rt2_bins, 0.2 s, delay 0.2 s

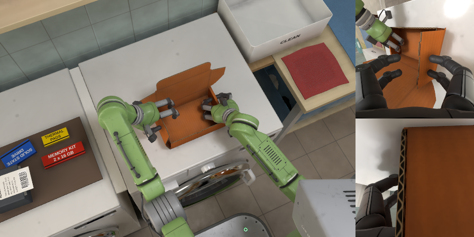R 581 -102 19, 72 1 -70, -1 100 1, 7, tips 19 -13 128, 18 10 125, -18 8 130, -18 -13 130. L 553 94 128, 2 -61 -79, 1 79 -61, 53, tips 18 35 134, 18 -35 134, -18 -35 134, -18 36 136. Base. Camera 117 247 1274, 34 -15 -93, -40 -91 0

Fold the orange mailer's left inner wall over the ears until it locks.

0 128 128 128 128 128 128 245 128 128 128 128 128 128 128 128 128 128 128 128 129 163 119 124 116 128 147 128 128 128 128 128 128 128 128 128 128 127 127 128 128 128
